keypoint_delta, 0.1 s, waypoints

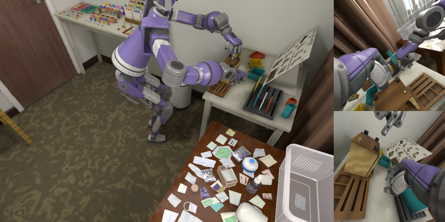R 385 747 901, 21 97 15, 81 -26 53, 18, tips 15 30 124, 24 63 125, 6 63 126, -10 40 66. L 369 638 1009, 10 96 -25, -63 25 74, 0, tips 21 -44 80, 17 -48 125, 6 -44 74, -10 -41 66. Base. Camera 1590, -2 74 68, 100 3 0

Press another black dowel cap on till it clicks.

R501499501493502496500500502t500499499m500500499r500500500 L501500500498501500498501500t501500501i500500500m500500500r500500500 B500500500
